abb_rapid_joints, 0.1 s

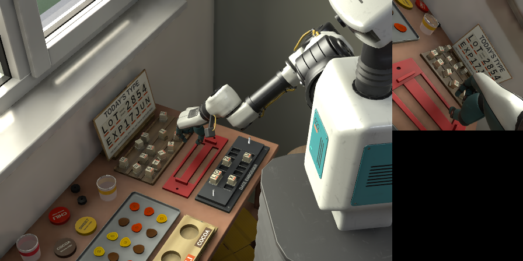R joints -44 58 98 -2 -32 69, 259 -546 71, -7 -17 -98, 93 -36 0, 14, tips 15 26 124, 16 68 125, 6 43 74, -10 41 65, -21 39 59. Torso joints 411. Base. Camera 376 746 1275, -8 -74 -67, -99 11 -1
MoveAbsJ [-44.2,58.5,97.6,-1.6,-31.6,68.8], vmax, fine, tool0;
g_MoveTo 14.4;
Set_thumb [15.3,25.9,124.0];
Set_index [15.6,67.5,125.5];
Set_middle [6.1,43.1,73.6];
Set_ring [-9.9,41.2,64.6];
Set_little [-21.3,38.9,58.8];
Set_torso [411.3];
Set_base [0.0,0.0,0.0];

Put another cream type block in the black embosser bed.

MoveAbsJ [-37.2,59.4,88.4,15.3,-22.8,49.1], vmax, fine, tool0;
g_MoveTo 14.5;
Set_thumb [15.4,25.8,124.0];
Set_index [15.5,67.2,125.4];
Set_middle [6.0,43.5,73.3];
Set_ring [-9.9,40.1,65.7];
Set_little [-21.0,38.7,59.5];
